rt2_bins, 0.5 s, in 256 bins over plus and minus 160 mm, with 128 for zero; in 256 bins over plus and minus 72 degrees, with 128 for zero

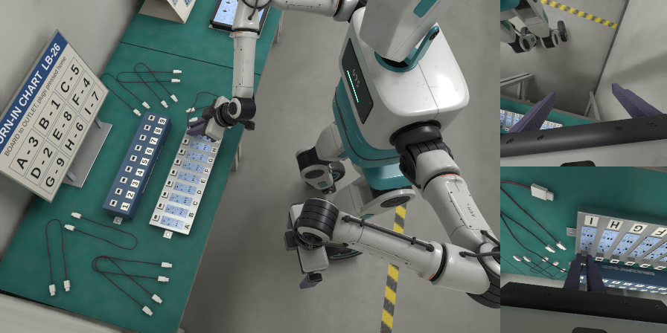R 576 -117 49, 58 -28 -76, 43 90 -1, 12. L 363 377 259, 0 0 -100, 0 100 0, 128. Base. Camera 525 563 1183, -9 -42 -91, -99 17 2

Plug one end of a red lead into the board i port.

0 128 129 128 128 128 128 205 128 128 128 128 128 128 0 128 128 128
